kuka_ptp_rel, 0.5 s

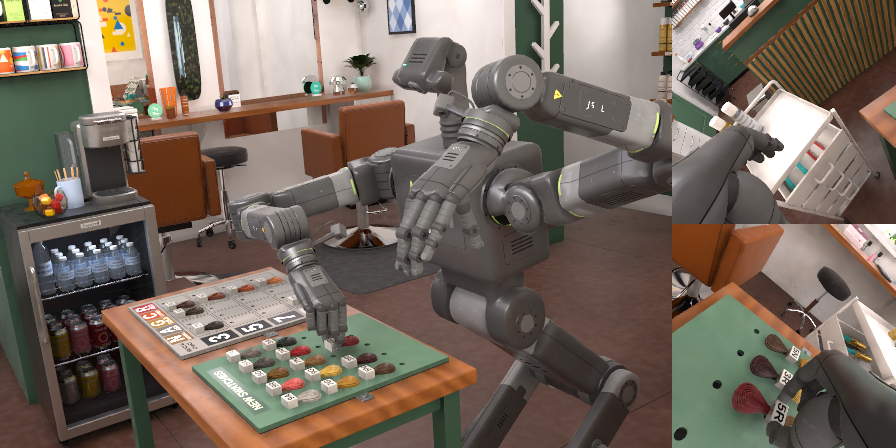R joints 84 23 -79 105 88 -62 -10, 399 64 892, 0 0 -100, 1 100 0, 9, tips 15 29 124, 16 63 125, 6 44 69, -10 40 61, -21 40 55. L joints 3 112 30 98 105 -76 19, 440 433 1148, 0 0 -100, -100 0 0, 96, tips 15 12 123, 21 -106 124, 4 -106 125, -13 -107 122, -28 -104 102. Torso joints 226. Base. Camera 1007 1127 1430, -50 -83 -26, -84 53 -8

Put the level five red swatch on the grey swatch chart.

R: PTP_REL {A1 -0.70, A2 15.39, A3 5.85, A4 4.16, A5 9.74, A6 -4.77, A7 -11.79}
R: GRIP(0.0)
R: SET_middle({middle_x 0.1, middle_y 0.2, middle_z -4.5})
R: SET_ring({ring_x 0.1, ring_y 0.4, ring_z -2.9})
R: SET_little({little_x -0.4, little_y 0.6, little_z -2.3})
